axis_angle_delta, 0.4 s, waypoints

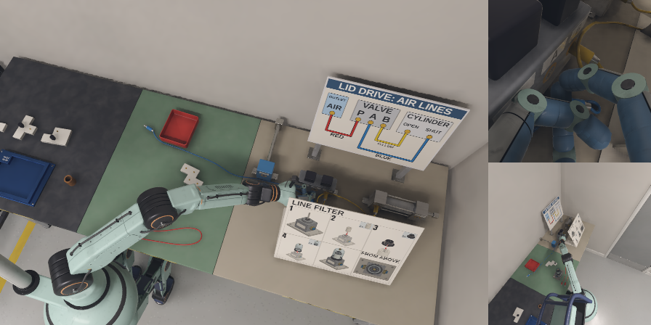R 471 -701 46, 34 -87 -36, -94 -28 -20, 10, tips 0 23 100, 7 -5 139, -4 -6 137. Base. Camera -14 -581 1408, 37 11 -92, 28 -96 0

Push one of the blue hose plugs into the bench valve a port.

position: 0.2 -0.1 -0.1; rotation: -0.26 0.78 -0.57 0.7; gripper: 1.2; thumb: 0.0 0.1 -0.9; index: -1.3 -0.3 -0.9; middle: 0.9 -0.1 -0.5
base: 0.0 0.0 0.0
